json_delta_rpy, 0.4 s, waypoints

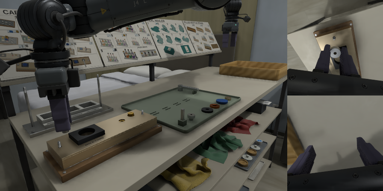R 428 -345 221, 0 0 -100, 0 100 0, 94. L 352 654 103, 0 -1 -100, 89 -45 1, 24. Base. Camera -42 778 271, 70 -65 -29, -69 -73 -3

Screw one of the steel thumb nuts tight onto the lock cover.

{"right": {"position": {"x": -0.2, "y": -0.6, "z": 0.2}}, "left": {"position": {"x": 2.8, "y": 14.6, "z": -12.4}, "rotation": {"roll": 0.5, "pitch": 0.1, "yaw": 2.0}, "grip": 0.17}, "base": {"forward": 0.2, "left": 0.1, "turn_left": 0.0}}
